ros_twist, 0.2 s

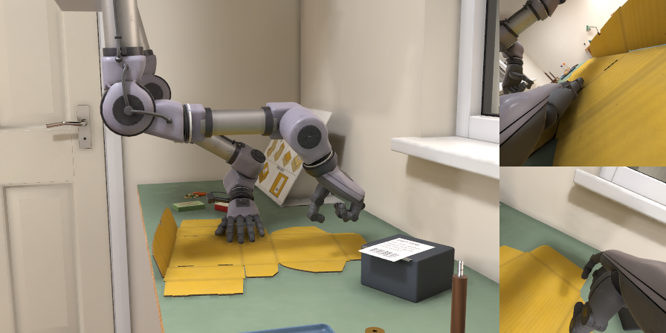R 431 -210 879, -10 25 -96, 99 0 -10, 26, tips 15 18 108, 23 75 110, 5 43 74, -11 40 66, -27 38 59. L 289 50 753, -5 -34 -94, 20 92 -35, 30, tips 56 -104 74, 30 -143 97, 5 -154 101, -20 -144 98, -44 -122 85. Base. Camera 3 -1272 1180, 23 96 -16, 97 -24 -1

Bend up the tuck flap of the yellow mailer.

right_twist: {linear: {x: 0.205, y: 0.005, z: -0.115}, angular: {x: -0.05, y: 0.25, z: -0.22}}
right_gripper: {position: 0.026}
right_thumb: {thumb_x: 0.000, thumb_y: 0.000, thumb_z: 0.000}
right_index: {index_x: 0.000, index_y: 0.000, index_z: 0.000}
right_middle: {middle_x: 0.000, middle_y: 0.000, middle_z: 0.000}
right_ring: {ring_x: 0.000, ring_y: 0.000, ring_z: 0.000}
right_little: {little_x: 0.000, little_y: 0.000, little_z: 0.000}
left_twist: {linear: {x: 0.000, y: 0.000, z: 0.000}, angular: {x: 0.00, y: 0.00, z: 0.00}}
left_gripper: {position: 0.015}
left_thumb: {thumb_x: 0.000, thumb_y: 0.000, thumb_z: 0.000}
left_index: {index_x: 0.000, index_y: 0.000, index_z: 0.000}
left_middle: {middle_x: 0.000, middle_y: 0.000, middle_z: 0.000}
left_ring: {ring_x: 0.000, ring_y: -0.001, ring_z: -0.006}
left_little: {little_x: 0.000, little_y: 0.000, little_z: 0.000}
cmd_vel: {linear: {x: 0.000, y: 0.000}, angular: {z: 0.00}}
